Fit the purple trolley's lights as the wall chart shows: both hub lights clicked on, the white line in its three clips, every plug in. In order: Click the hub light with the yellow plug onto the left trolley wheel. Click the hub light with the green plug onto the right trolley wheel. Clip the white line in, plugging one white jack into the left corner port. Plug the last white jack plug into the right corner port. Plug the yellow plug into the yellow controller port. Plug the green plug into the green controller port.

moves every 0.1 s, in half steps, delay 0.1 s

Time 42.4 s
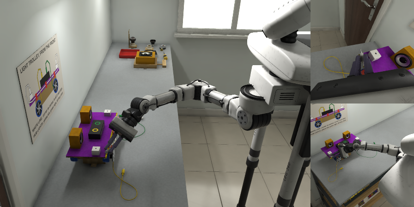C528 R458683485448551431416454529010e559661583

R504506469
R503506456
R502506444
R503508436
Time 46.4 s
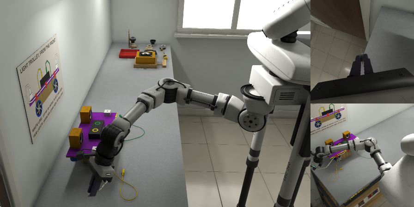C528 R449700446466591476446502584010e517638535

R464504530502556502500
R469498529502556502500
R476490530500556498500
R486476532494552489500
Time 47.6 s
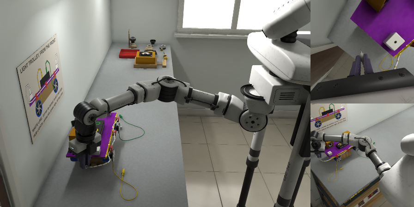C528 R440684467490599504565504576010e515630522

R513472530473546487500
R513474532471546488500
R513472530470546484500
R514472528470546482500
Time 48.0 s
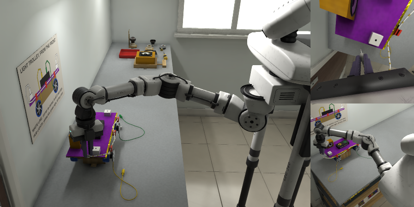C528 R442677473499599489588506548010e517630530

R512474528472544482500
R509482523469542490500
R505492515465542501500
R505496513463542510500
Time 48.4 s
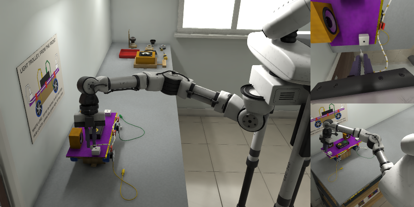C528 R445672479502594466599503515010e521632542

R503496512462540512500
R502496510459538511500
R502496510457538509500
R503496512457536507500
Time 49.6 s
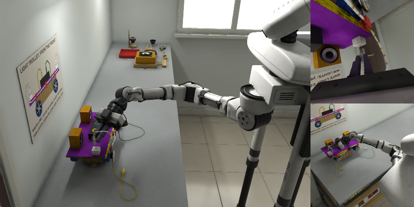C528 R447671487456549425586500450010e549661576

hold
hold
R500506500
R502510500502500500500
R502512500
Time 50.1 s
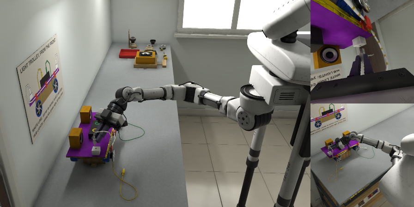C528 R447672487456549425586500450010e549661576

R500510500
R500510500
R500512500
R500514500
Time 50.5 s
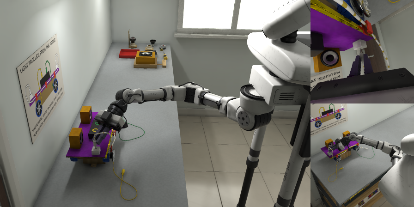C528 R447674487456549425586500450010e549662577

R500518500
R500522500
R500526498
R498518498
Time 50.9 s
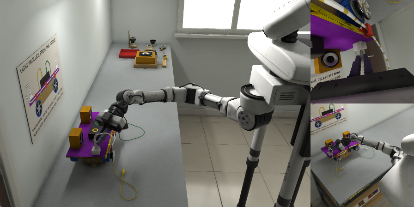C528 R447675487456548424586500450010e550663577

R498518498
R498522498
R498524498
R498524498
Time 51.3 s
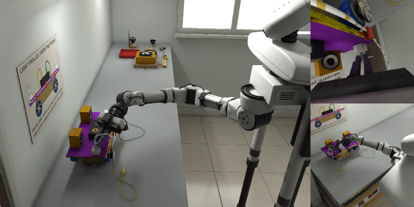C528 R447676487456548424586500450010e550664577

R498524498
hold
hold
R500514500505500495514
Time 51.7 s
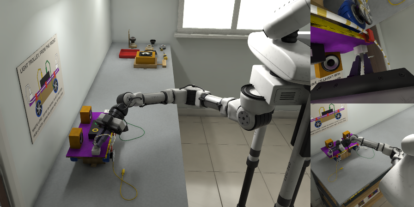C528 R447677487455547424586501449010e550665577

R500504500
R500502502
hold
hold
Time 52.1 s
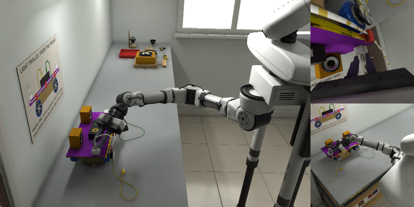C528 R447678487456549425586500449024e550664577

hold
hold
hold
R512486520
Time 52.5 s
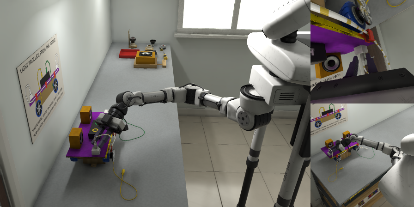C528 R447677487456550425586500449024e550663577

R523472542
R531462567504500499500
R533458585507500496500
R524462603516498490500
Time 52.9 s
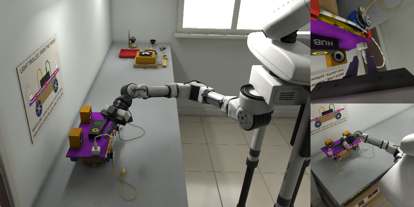C528 R452671498456551426586500449024e556661581

R514470616524498487500
R508476623527498484500e510444508
R506482625529498484500
R506492625531498483500
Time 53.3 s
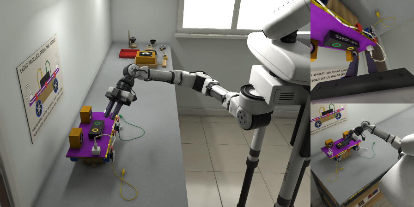C528 R455665524463567436587501450024e561650585

R507504627531498483500
R507518627531500483500
R507532627531500483500
R508544625531498483500
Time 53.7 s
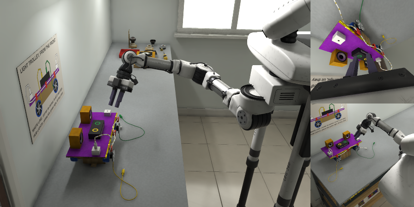C528 R457667551472584453587501451024e561639584

R507556619531498481500
R507572609533498481500
R508588592533498483500
R507606560531500483500
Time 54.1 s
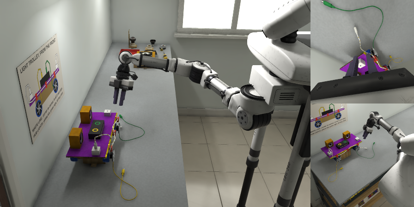C528 R459680575485595473588500452024e557636582

R504616528526500486500
R502608508518500490500
R500590500
R500564498504500499500
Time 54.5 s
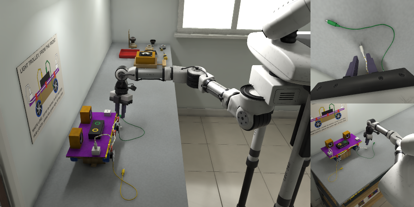C528 R460700581494599487588500452024e554642580

R500542500
R500522498
R500508500
hold
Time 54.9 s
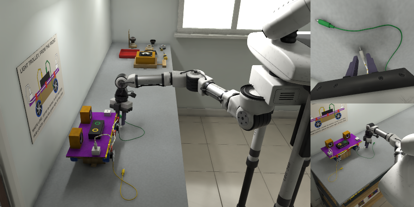C528 R459710581494599489588500453024e553646580

hold
R498504498498494500500
R497510497496488501500
R497516497496486501500
R498518498498490500500
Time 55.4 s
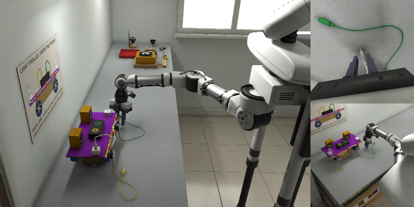C528 R459711581494599487590500456024e553647580

R500518498
R500516498500498500500
R500510500
hold
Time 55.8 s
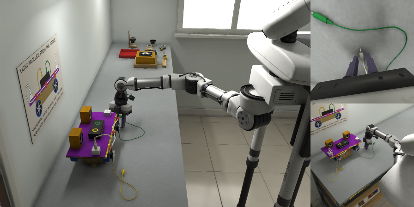C528 R459715580495599486592499460024e552649579

hold
hold
R500500500500500502476
hold
R500500500500500500500
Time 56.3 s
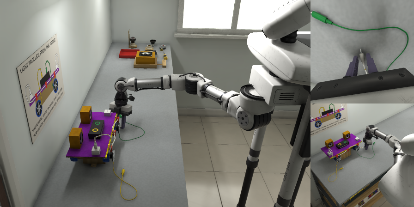C528 R459715581494599486592500461024e552650580

hold
hold
hold
hold
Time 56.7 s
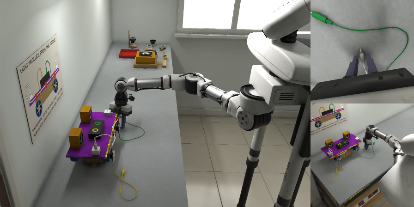C528 R459715581494599486592500461022e552650580

hold
hold
hold
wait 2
R516478509500498500500
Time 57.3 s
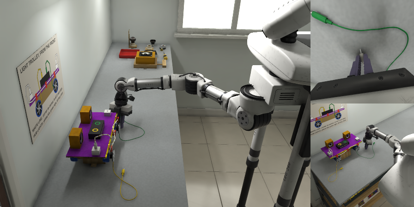C528 R459715581494599486592500461010e552650580

R532458518504492499500
R534448527512478499500
R527450531518464500500
R519454533524454497500
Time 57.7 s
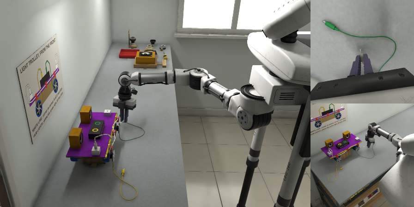C528 R465707585495600492596502472010e557645583

R515458532525450495500
R507462523522448495500
R499468516514446499500
R490474508506444501500
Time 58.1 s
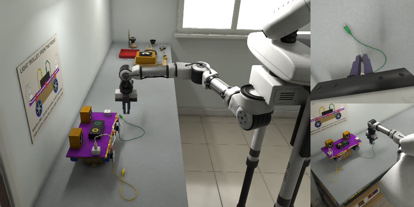C528 R467699590498600506600501505010e559637583

R482480502500444502500
R477482497500442502500
R477484497501442504500
R477482497499442504500
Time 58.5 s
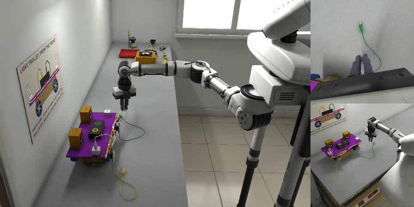C528 R464694591495600508589501546010e558635582

R479482498499442504500
R479484496501442506500
R477484497504444507500
R477482497504444507500
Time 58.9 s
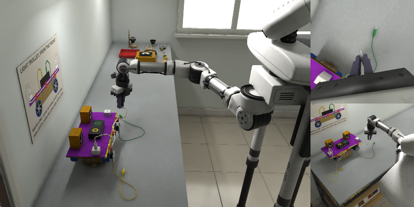C528 R458690590488599504557504582010e556636581

R479482498503442505500
R479482496505442505500
R478482494508442507500
R481482490511444502500
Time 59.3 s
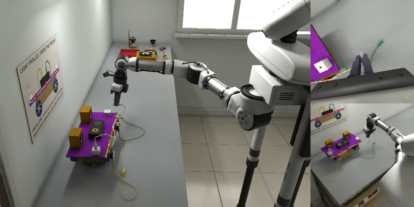C528 R454686590484599501522503598010e554636579

R486480484515446495500
R489480476520448490500
R492480473521450485500
R494480471521450481500
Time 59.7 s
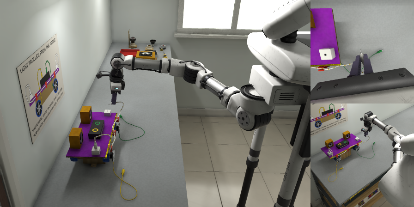C528 R451682586486599505481492598010e549634576

R494480471518450480500
R494480471518448478500
R494478471518448478500
R494478471515450476500
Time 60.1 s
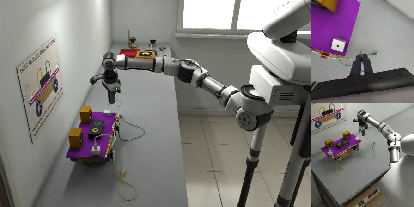C528 R450678580496599516444485581010e542629569

R494478471513450475500
R492480471513450473500
R492480473513452475500
R495484475515452483500
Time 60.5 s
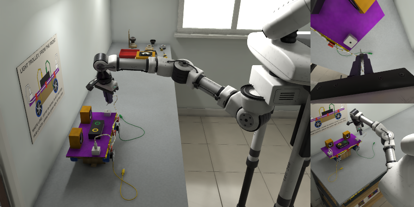C528 R448673573508595529413492549010e534626560

R496488482517452492500
R498496490519452504500
R499500494523452513500
R499502494528452516500
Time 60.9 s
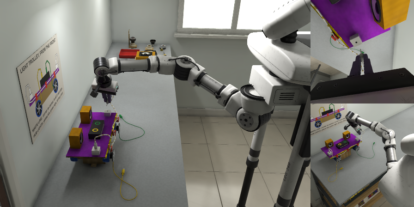C528 R447671570501591542402492518010e536622560

R496498493530452514500e547482537
R498500492531454512500e540500536
R498500492533456511500e536508535
R498500492537458510500e531514532
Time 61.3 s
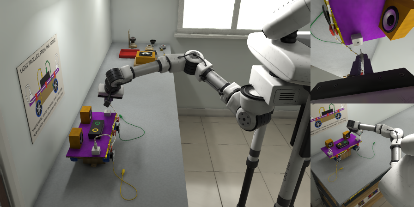C528 R447671568470576558405482475010e546619569

R498496492539460510500e529514529
R498496492541462510500e525502519
R498496492543464509500e521488510
R500496490541470508500e515484503
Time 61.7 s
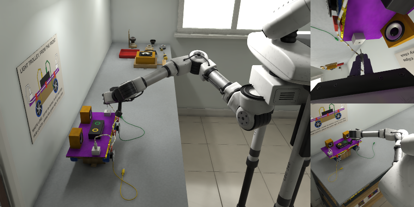C528 R446670566447555565418488444010e552621574

R500498492534478507500e508490500
R499502486524484505500
R500508482513490503500
R501508487506496501500
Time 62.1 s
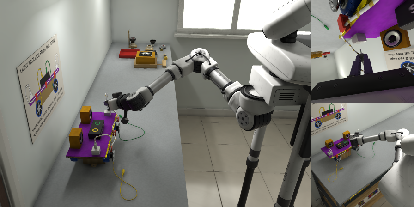C528 R446670563434537566429498430010e554618575

hold
R500500500
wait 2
R500502500
R500506500
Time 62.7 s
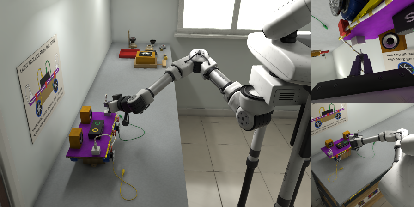C528 R446670562434536566429500429010e553618574

R502508500502500502500
R502506500
R500506500
R500510500
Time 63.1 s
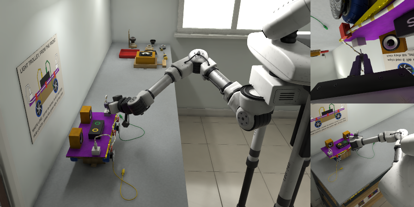C528 R447672562434535566429500429010e553619574

R500512500
R500510500
R500510500
R500510500
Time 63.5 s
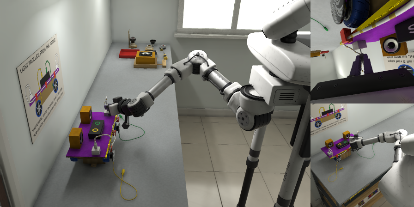C528 R447674562434535566429500429010e552620574

R500514500
R500516500
R500518500500500498500
R500518500
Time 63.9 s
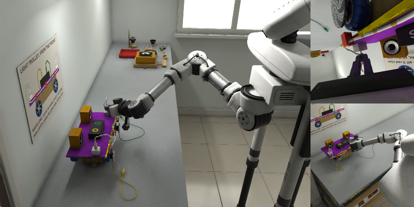C528 R447675562433534566429500429010e552621574

R500522500
R500526500
R500528500
R500528500
